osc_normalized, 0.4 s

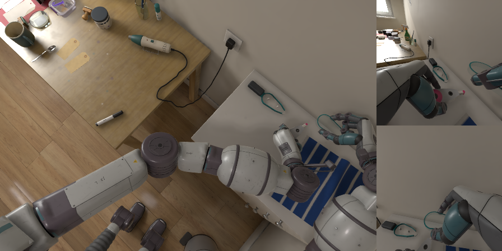R 928 -360 1006, 9 58 -81, 99 -13 1, 28, tips 23 24 153, 25 89 155, 9 56 79. L 855 -290 903, 56 -20 -81, -34 -94 0, 22, tips 22 -27 153, 22 -86 154, 9 -54 86. Base. Camera 507 -50 1791, 16 12 -98, 58 -81 0

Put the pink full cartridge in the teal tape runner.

[0.000, 0.000, 0.000, 0.000, 0.000, 0.000, 0.78, 0.000, 0.000, 0.000, 0.000, 0.000, 0.000, 0.000, 0.000, 0.000, 0.153, 0.208, 0.051, 0.004, 0.013, -0.541, 0.87, -0.001, 0.003, 0.000, -0.005, -0.009, 0.003, 0.000, -0.002, -0.038, 0.000, 0.000, 0.000]
